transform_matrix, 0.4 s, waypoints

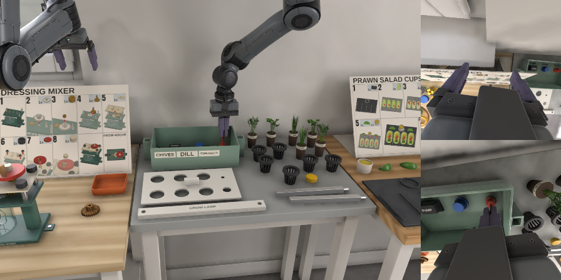R 377 -211 82, 0 0 -100, 17 -98 0, 5. L 356 270 332, 34 0 -94, 0 -100 0, 94. Base. Camera -758 -154 617, 89 -1 -45, 0 -100 1
right matrix: 0.985 0.174 0.000 0.377 0.174 -0.985 0.001 -0.211 0.001 -0.001 -1.000 0.082; gripper: 0.005
left matrix: 0.940 -0.003 0.341 0.356 -0.003 -1.000 -0.001 0.270 0.341 0.000 -0.940 0.332; gripper: 0.094
base: 0.000 0.000 0.000

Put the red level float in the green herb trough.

right matrix: 0.985 0.174 0.001 0.377 0.174 -0.985 0.001 -0.212 0.001 -0.001 -1.000 0.081; gripper: 0.026
left matrix: 0.940 -0.004 0.341 0.356 -0.003 -1.000 -0.001 0.270 0.341 0.000 -0.940 0.332
